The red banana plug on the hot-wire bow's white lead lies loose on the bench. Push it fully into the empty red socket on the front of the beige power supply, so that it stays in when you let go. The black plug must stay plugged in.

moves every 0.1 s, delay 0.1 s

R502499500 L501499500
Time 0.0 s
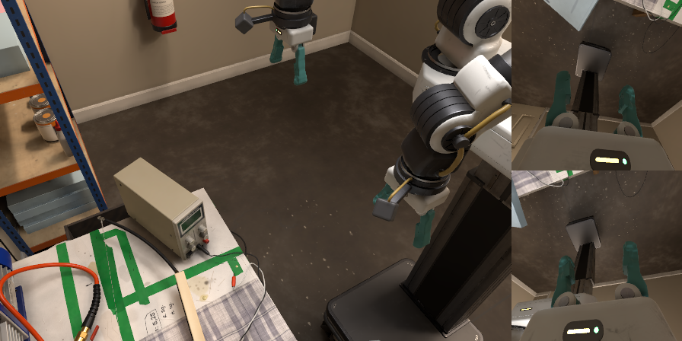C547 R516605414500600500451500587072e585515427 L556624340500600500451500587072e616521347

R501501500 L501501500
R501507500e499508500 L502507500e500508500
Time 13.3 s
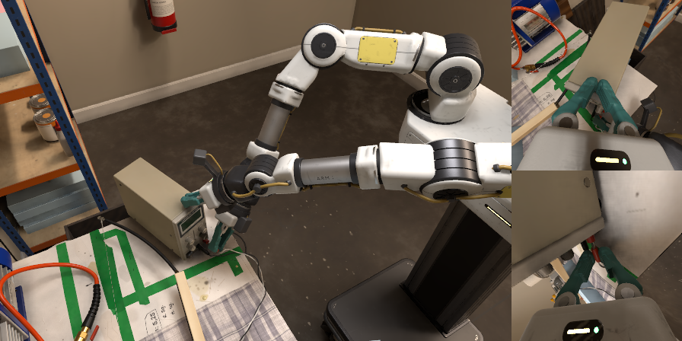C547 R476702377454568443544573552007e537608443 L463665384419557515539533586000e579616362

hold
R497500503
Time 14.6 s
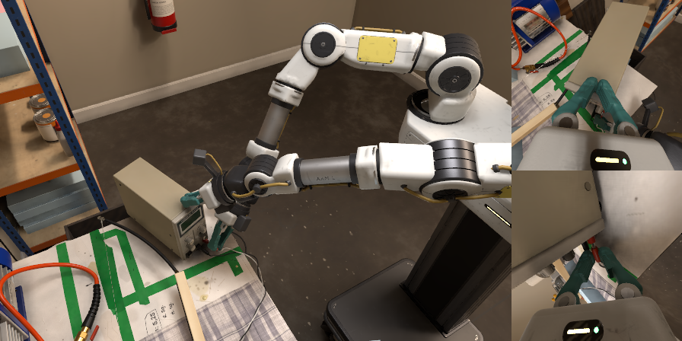C547 R476702378454568443544573552007e537608444 L463665384419556515539533586000e579617362

hold
L502508499
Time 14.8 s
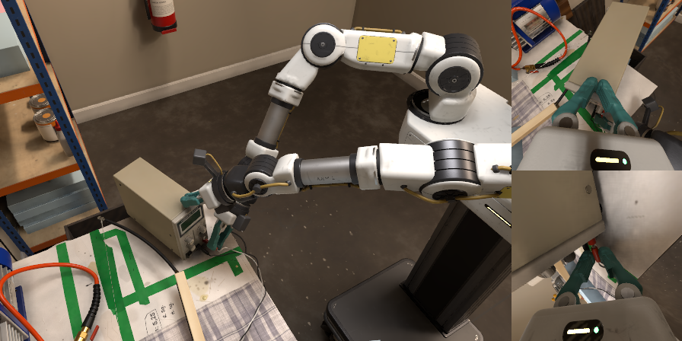C547 R476702378454568443544573552007e537608444 L463665384419556515539533586000e580617362

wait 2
R498500501
R497500502
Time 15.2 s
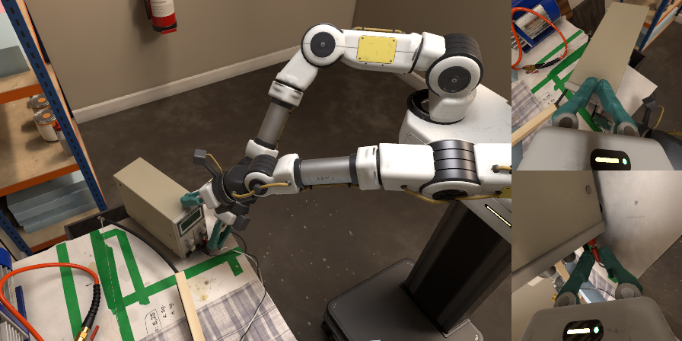C547 R476702378454568443544573552007e537608445 L463665384419556515539533586000e580617362

R496500503501501500500
R495500503501501501500
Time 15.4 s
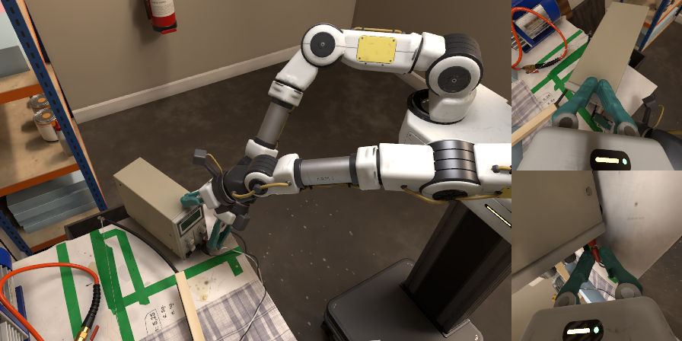C547 R475702378454568443544573552007e537608445 L463665384419556515539533586000e580617362

R494500504
R494500504501501501500
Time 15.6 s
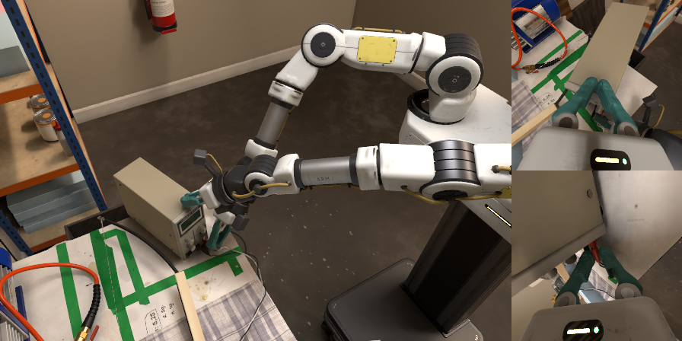C547 R475702379453568444544573553007e537608445 L463665384419556515539533586000e580617362

R494500504
R495500504501501501500
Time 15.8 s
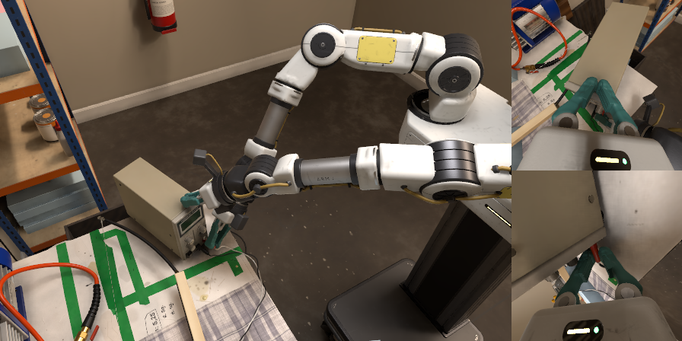C547 R474702379453569444544573553007e537608444 L463665384419556515539533586000e580617362

hold
hold
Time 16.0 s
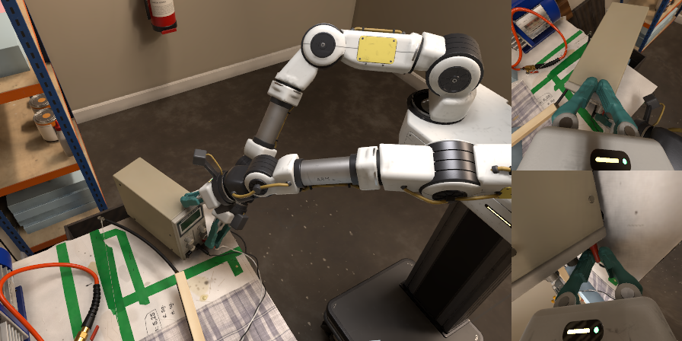C547 R474702379453569445544573553007e537608444 L463665384419556515539533586000e580617362

L503508499
hold
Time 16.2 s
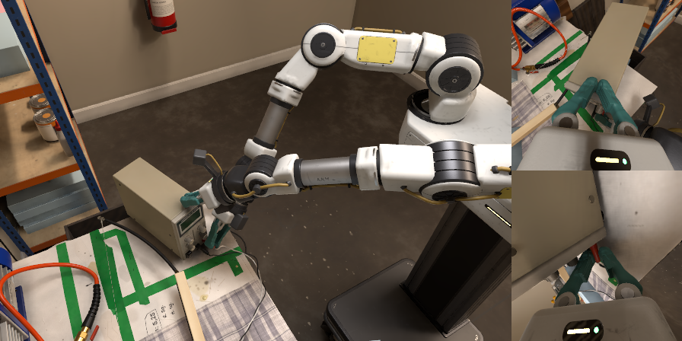C547 R474702379453569445544573553007e537608444 L463665384418556515539533586000e580617362

hold
hold
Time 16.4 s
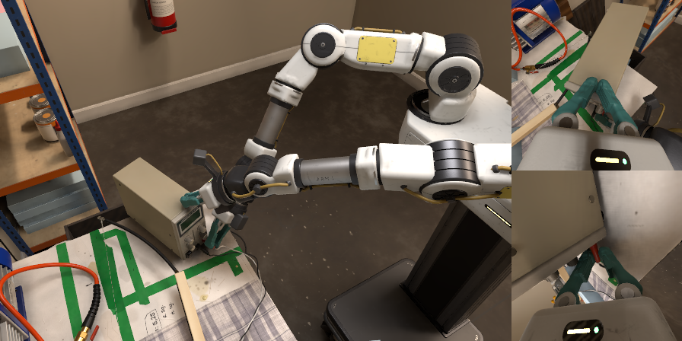C547 R474702379453569445544573553007e537608444 L463665384418556515539533586000e580617362

R498500501
R501500499
R501500498
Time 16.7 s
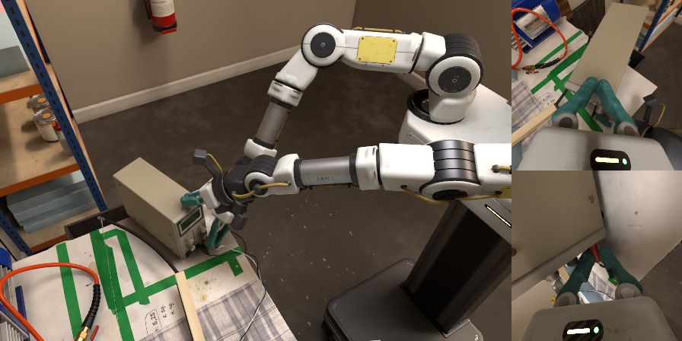C547 R474702379452568445544573553007e536607443 L463665384418556515539533586000e579617362

hold
hold
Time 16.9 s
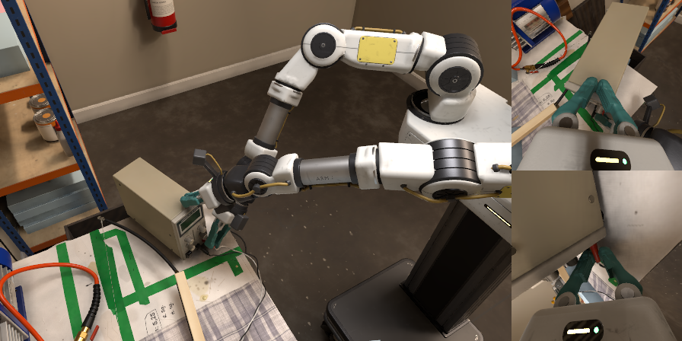C547 R474702379452568445544573553007e536607442 L463665384419556515539533586000e579616362

R501500499500500500510
R501500499500500500507
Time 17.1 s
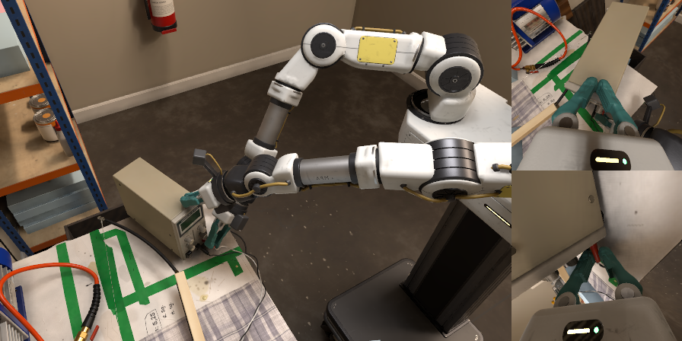C547 R474702379452568445544573553007e536606442 L463665384419556515539533586000e579616362

hold
hold
